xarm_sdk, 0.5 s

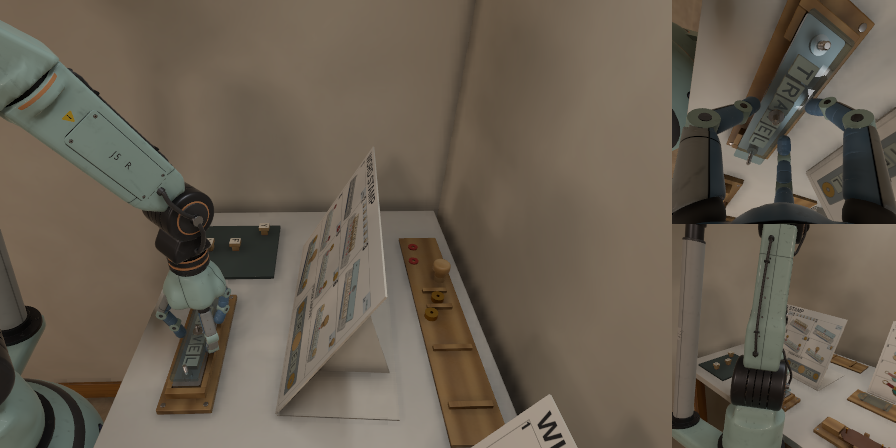R 213 152 50, -3 0 -100, 99 -14 -3, 57, tips 0 -39 147, 30 18 146, -30 18 146. Base. Camera 351 -364 618, 14 81 -58, 99 -17 1
arm.set_servo_cartesian([212.8, 151.5, 50.0, -178.5, 0.4, 82.1])
arm.set_gripper_position(339)
arm.move_thumb(0.0, -38.8, 147.0)
arm.move_index(30.2, 17.9, 146.2)
arm.move_middle(-30.3, 17.7, 146.2)
base.move(0.0, 0.0, 0.0)

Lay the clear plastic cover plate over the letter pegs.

arm.set_servo_cartesian([212.7, 151.4, 50.3, -178.6, 0.2, 82.2])
arm.set_gripper_position(460)
arm.move_thumb(0.0, -47.9, 146.0)
arm.move_index(40.4, 22.8, 146.2)
arm.move_middle(-39.4, 23.2, 146.2)
base.move(-0.1, 0.1, 0.0)
